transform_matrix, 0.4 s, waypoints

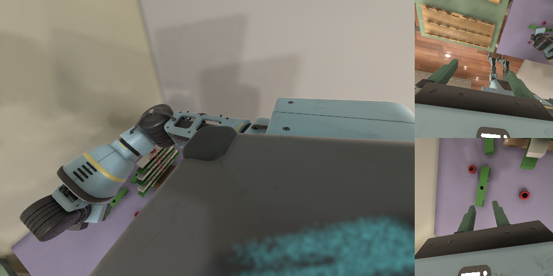R 530 -50 97, 34 -24 -91, -87 -45 -20, 38. L 372 344 609, 0 0 -100, 0 -100 0, 110. Base. Head -63 45. Camera 116 -72 622, 32 -63 -71, -89 -46 0
right matrix: 0.357 -0.872 0.335 0.530 -0.863 -0.445 -0.240 -0.050 0.358 -0.204 -0.911 0.097; gripper: 0.038
left matrix: 1.000 0.002 0.004 0.372 0.002 -1.000 -0.001 0.344 0.004 0.001 -1.000 0.609; gripper: 0.110
base: 0.000 0.000 0.000
head: -1.095 0.783

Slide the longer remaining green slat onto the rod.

right matrix: 0.074 -0.996 0.042 0.567 -0.947 -0.084 -0.311 -0.076 0.313 -0.017 -0.949 0.092
left matrix: 1.000 0.002 0.003 0.371 0.002 -1.000 -0.002 0.344 0.003 0.002 -1.000 0.609
